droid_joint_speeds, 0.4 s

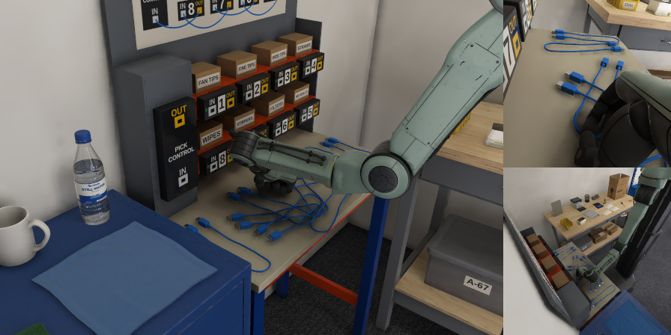R joints -15 17 72 -43 -94 133, 619 -25 7, 39 -15 -91, -36 -93 0, 0, tips 23 46 129, 25 62 131, 8 52 90, -14 48 80. Torso joints 735. Base. Camera -176 830 714, 63 -61 -48, -69 -72 2

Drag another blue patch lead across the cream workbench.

[-0.26, -0.04, 0.33, -0.02, -0.15, -0.28, 1.00, 0.003, 0.024, -0.014, 0.003, -0.022, -0.015, 0.000, 0.000, -0.010, 0.000, 0.000, -0.010, 0.000, 0.000, 0.000, 0.000]
